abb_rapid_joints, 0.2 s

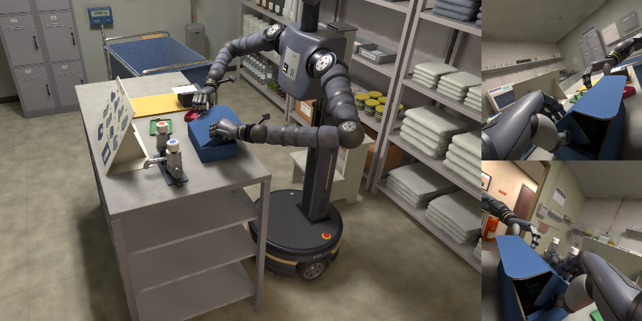R joints 47 57 -71 120 35 -13 45, 485 -54 960, 22 60 -77, 65 50 57, 32, tips 15 23 125, 21 70 125, 4 70 125, -12 70 122, -27 72 109. L joints 36 67 -56 113 129 -18 -50, 491 149 961, 17 -61 -77, -61 55 -57, 28, tips 15 -26 124, 21 -70 125, 4 -68 125, -13 -65 122, -28 -67 109. Torso joints 708. Base. Camera 942 1463 1748, -32 -77 -55, -93 37 2
T_ROB_R: MoveAbsJ [47.1,56.9,-71.0,120.0,34.7,-13.1,44.7], vmax, fine, tool0;
T_ROB_R: g_MoveTo 31.8;
T_ROB_R: Set_thumb [14.9,23.1,124.6];
T_ROB_R: Set_index [21.1,70.0,124.8];
T_ROB_R: Set_middle [4.0,69.7,125.1];
T_ROB_R: Set_ring [-12.4,70.1,121.9];
T_ROB_R: Set_little [-27.1,72.4,109.3];
T_ROB_L: MoveAbsJ [36.4,67.1,-56.0,112.9,129.3,-18.3,-49.8], vmax, fine, tool0;
T_ROB_L: g_MoveTo 28.0;
T_ROB_L: Set_thumb [15.2,-25.9,123.6];
T_ROB_L: Set_index [21.2,-69.5,125.1];
T_ROB_L: Set_middle [4.1,-68.4,125.0];
T_ROB_L: Set_ring [-12.6,-64.7,121.6];
T_ROB_L: Set_little [-27.9,-66.9,109.4];
Set_torso [707.8];
Set_base [0.0,0.0,0.0];

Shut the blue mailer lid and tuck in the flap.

T_ROB_R: MoveAbsJ [46.9,56.7,-70.6,120.1,34.6,-13.8,44.9], vmax, fine, tool0;
T_ROB_R: g_MoveTo 31.2;
T_ROB_R: Set_thumb [14.9,22.2,124.0];
T_ROB_R: Set_index [21.1,71.2,124.7];
T_ROB_R: Set_middle [4.0,72.3,125.1];
T_ROB_R: Set_ring [-12.4,72.6,122.0];
T_ROB_R: Set_little [-27.1,74.8,109.3];
T_ROB_L: MoveAbsJ [36.5,66.9,-56.3,112.7,129.2,-18.3,-49.6], vmax, fine, tool0;
T_ROB_L: g_MoveTo 12.8;
T_ROB_L: Set_thumb [16.2,-29.1,123.2];
T_ROB_L: Set_index [20.7,-66.5,124.4];
T_ROB_L: Set_middle [4.1,-67.7,125.0];
T_ROB_L: Set_ring [-12.7,-64.6,121.6];
T_ROB_L: Set_little [-27.8,-66.7,109.4];
